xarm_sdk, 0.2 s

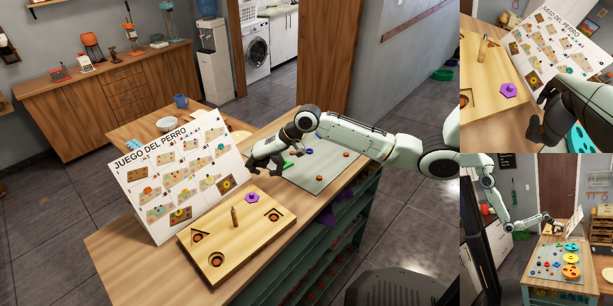R 645 31 970, 6 1 -100, 98 18 6, 16, tips 22 32 129, 23 81 131, 8 52 90, -13 48 79. Base. Camera 388 665 1590, 42 -69 -59, -89 -43 -13
arm.set_servo_cartesian([644.6, 30.7, 969.9, 176.7, -0.1, 100.1])
arm.set_gripper_position(117)
arm.move_thumb(22.0, 31.6, 128.8)
arm.move_index(23.1, 80.8, 130.5)
arm.move_middle(8.1, 52.2, 89.6)
arm.move_ring(-13.4, 48.4, 79.2)
base.move(0.0, 0.0, 0.0)

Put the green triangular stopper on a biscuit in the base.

arm.set_servo_cartesian([632.4, -18.8, 964.8, 177.2, 0.0, 99.6])
arm.set_gripper_position(116)
arm.move_thumb(22.1, 31.7, 128.9)
arm.move_index(23.1, 80.9, 130.5)
arm.move_middle(8.2, 52.2, 89.7)
arm.move_ring(-13.3, 48.4, 79.3)
